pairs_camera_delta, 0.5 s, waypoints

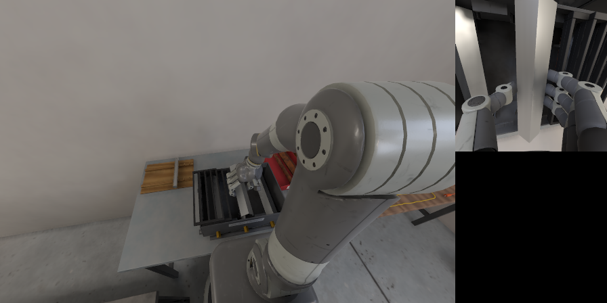R 62 172 730, -23 70 67, -96 -4 -28, 50, tips 0 -37 175, 30 36 178, 0 36 178, -30 36 177. Base. Camera 788, 0 -70 -72

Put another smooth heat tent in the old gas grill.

position x=+0 y=+16 z=+18 rotation rx=+0.0 ry=+0.0 rz=+0.1 grip=-15 thumb thumb_x=+0 thumb_y=+29 thumb_z=-10 index index_x=+0 index_y=-17 index_z=-4 middle middle_x=+0 middle_y=-17 middle_z=-4 ring ring_x=+0 ring_y=-17 ring_z=-4 | base forward=+0 left=+0 turn_left=+0.0
